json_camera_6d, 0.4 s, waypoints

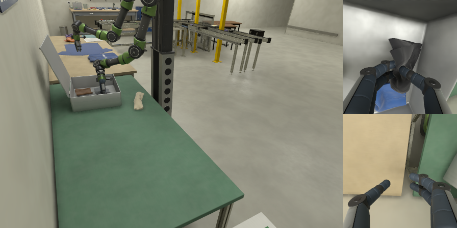R -909 -629 2060, -7 89 45, 61 40 -68, 40, tips 0 -29 146, 12 28 147, -12 28 146. L -533 -157 1676, 8 97 24, 37 19 -91, 0, tips 0 6 141, 12 -10 145, -12 -9 145. Base. Camera 817, 4 -86 -51
{"right": {"position": [-0.909, -0.629, 2.060], "rotation": [0.787, -0.224, 0.574, 0.612, 0.397, -0.684], "gripper": 0.040, "thumb": [0.000, -0.029, 0.146], "index": [0.012, 0.028, 0.147], "middle": [-0.012, 0.028, 0.146]}, "left": {"position": [-0.533, -0.157, 1.676], "rotation": [0.927, -0.155, 0.341, 0.367, 0.193, -0.910], "gripper": 0.000, "thumb": [0.000, 0.006, 0.141], "index": [0.012, -0.010, 0.145], "middle": [-0.012, -0.009, 0.145]}, "base": [0.000, 0.000, 0.000]}

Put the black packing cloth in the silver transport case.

{"right": {"position": [-0.909, -0.629, 2.060], "rotation": [0.787, -0.224, 0.574, 0.612, 0.397, -0.684], "gripper": 0.040, "thumb": [0.000, -0.029, 0.145], "index": [0.012, 0.028, 0.146], "middle": [-0.012, 0.028, 0.146]}, "left": {"position": [-0.546, -0.151, 1.714], "rotation": [0.928, -0.154, 0.339, 0.367, 0.218, -0.905], "gripper": 0.000, "thumb": [0.000, -0.005, 0.136], "index": [0.012, 0.002, 0.140], "middle": [-0.012, 0.002, 0.140]}, "base": [0.000, 0.000, 0.000]}
